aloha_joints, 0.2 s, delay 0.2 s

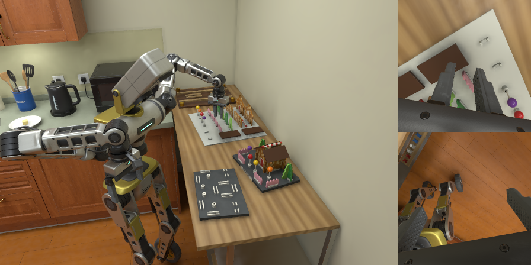R joints 8 121 17 123 -50 93 -144, 288 -319 302, 0 0 -100, 0 -100 0, 110. L joints 44 128 -54 121 -69 74 -91, 217 491 174, 0 0 -100, -100 -1 0, 26. Torso joints 471. Base. Camera 851 -803 914, -44 74 -51, 87 49 -3
[0.770, 2.237, -0.951, 2.117, -1.198, 1.294, -1.581, 0.24, 0.148, 2.113, 0.289, 2.138, -0.881, 1.619, -2.517, 1.00, 0.471, 0.000, 0.000, 0.000]

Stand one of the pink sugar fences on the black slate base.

[0.738, 2.225, -1.114, 2.021, -1.228, 1.161, -1.415, 0.24, 0.148, 2.113, 0.288, 2.138, -0.881, 1.619, -2.517, 1.00, 0.471, 0.000, 0.000, 0.000]
